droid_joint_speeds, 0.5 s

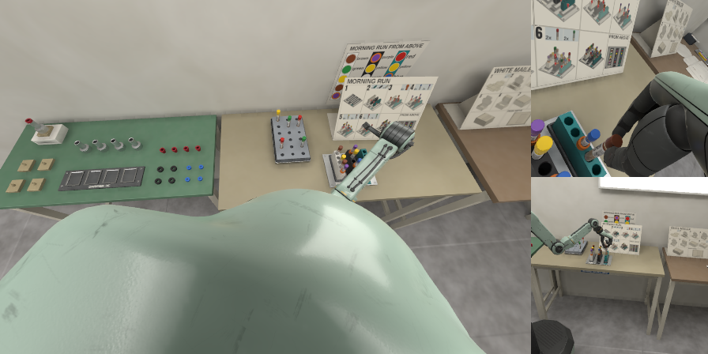R joints 19 25 94 -8 -83 12, 688 -215 159, -1 0 -100, 85 -53 -1, 4, tips 20 39 149, 21 72 150, 8 53 84, -13 50 75. Torso joints 745. Base. Camera 85 27 853, 39 19 -90, 44 -90 0

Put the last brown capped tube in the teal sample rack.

[0.00, -0.05, -0.13, 0.00, 0.19, 0.03, 1.00, 0.000, 0.000, 0.000, 0.000, 0.000, 0.000, 0.000, 0.000, 0.000, 0.000, 0.000, 0.000, 0.000, 0.000, 0.000, 0.000]
